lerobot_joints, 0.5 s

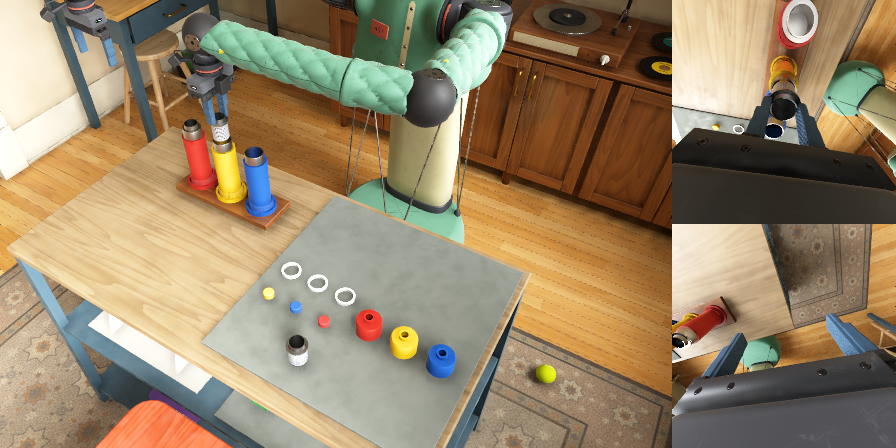R joints 114 61 -101 90 -78 100 -151, 781 -496 328, 0 0 -100, 0 -100 0, 110. L joints 99 17 -85 91 99 -97 -9, 742 -114 272, 0 0 -100, -100 -9 0, 35. Torso joints 558. Base. Camera 1510 827 1080, -56 -43 -71, -60 80 -1
{"right_j1.pos": 114.1, "right_j2.pos": 60.8, "right_j3.pos": -101.3, "right_j4.pos": 89.9, "right_j5.pos": -78.4, "right_j6.pos": 100.3, "right_j7.pos": -151.1, "right_grip.pos": 100, "left_j1.pos": 98.9, "left_j2.pos": 16.6, "left_j3.pos": -85.3, "left_j4.pos": 91.3, "left_j5.pos": 99.2, "left_j6.pos": -96.6, "left_j7.pos": -9.3, "left_grip.pos": 31, "t1.pos": 557.8, "forward.pos": 0.0, "left.pos": 0.0, "turn_left.pos": 0.0}

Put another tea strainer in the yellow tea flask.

{"right_j1.pos": 114.1, "right_j2.pos": 60.8, "right_j3.pos": -101.3, "right_j4.pos": 89.9, "right_j5.pos": -78.4, "right_j6.pos": 100.2, "right_j7.pos": -151.1, "right_grip.pos": 100, "left_j1.pos": 97.1, "left_j2.pos": 17.0, "left_j3.pos": -87.0, "left_j4.pos": 92.5, "left_j5.pos": 97.5, "left_j6.pos": -94.4, "left_j7.pos": -8.9, "left_grip.pos": 21, "t1.pos": 558.4, "forward.pos": 0.0, "left.pos": 0.0, "turn_left.pos": 0.0}
